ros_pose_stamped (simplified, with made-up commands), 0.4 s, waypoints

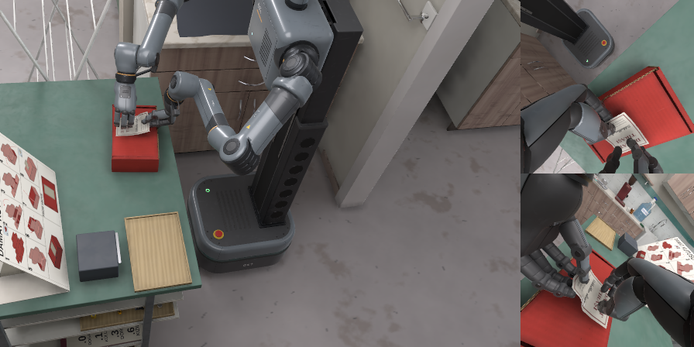R 541 29 111, 5 0 -100, 17 99 1, 16, tips 17 30 124, 25 63 125, 6 63 125, -14 63 121. L 477 39 105, 83 -12 -55, 56 11 82, 0, tips 17 -38 123, 24 -49 124, 6 -52 123, -13 -47 121. Base. Camera 715 1262 1580, -31 -52 -79, -95 25 20
right_pose: {position: {x: 0.5410, y: 0.0288, z: 0.1112}, orientation: {x: 0.086, y: 0.996, z: 0.002, w: 0.027}}
right_gripper: {position: 0.0158}
right_thumb: {thumb_x: 0.0165, thumb_y: 0.0304, thumb_z: 0.1237}
right_index: {index_x: 0.0249, index_y: 0.0626, index_z: 0.1246}
right_middle: {middle_x: 0.0056, middle_y: 0.0628, middle_z: 0.1246}
right_ring: {ring_x: -0.0140, ring_y: 0.0631, ring_z: 0.1213}
left_pose: {position: {x: 0.4768, y: 0.0388, z: 0.1053}, orientation: {x: 0.609, y: 0.635, z: 0.276, w: 0.388}}
left_gripper: {position: 0.0000}
left_thumb: {thumb_x: 0.0170, thumb_y: -0.0377, thumb_z: 0.1231}
left_index: {index_x: 0.0236, index_y: -0.0491, index_z: 0.1244}
left_middle: {middle_x: 0.0056, middle_y: -0.0521, middle_z: 0.1226}
left_ring: {ring_x: -0.0126, ring_y: -0.0474, ring_z: 0.1208}
base: {forward: 0.0000, left: 0.0000, turn_left: 0.000}

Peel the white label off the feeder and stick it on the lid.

right_pose: {position: {x: 0.5409, y: 0.0278, z: 0.1030}, orientation: {x: 0.088, y: 0.996, z: 0.005, w: 0.030}}
right_gripper: {position: 0.0161}
right_thumb: {thumb_x: 0.0165, thumb_y: 0.0299, thumb_z: 0.1235}
right_index: {index_x: 0.0246, index_y: 0.0628, index_z: 0.1246}
right_middle: {middle_x: 0.0056, middle_y: 0.0636, middle_z: 0.1240}
right_ring: {ring_x: -0.0136, ring_y: 0.0631, ring_z: 0.1213}
left_pose: {position: {x: 0.4760, y: 0.0376, z: 0.1058}, orientation: {x: 0.609, y: 0.635, z: 0.276, w: 0.388}}
left_thumb: {thumb_x: 0.0203, thumb_y: -0.0480, thumb_z: 0.1199}
left_index: {index_x: 0.0227, index_y: -0.0422, index_z: 0.1217}
left_middle: {middle_x: 0.0056, middle_y: -0.0480, middle_z: 0.1204}
left_ring: {ring_x: -0.0121, ring_y: -0.0474, ring_z: 0.1208}
base: {forward: -0.0002, left: 0.0000, turn_left: 0.000}
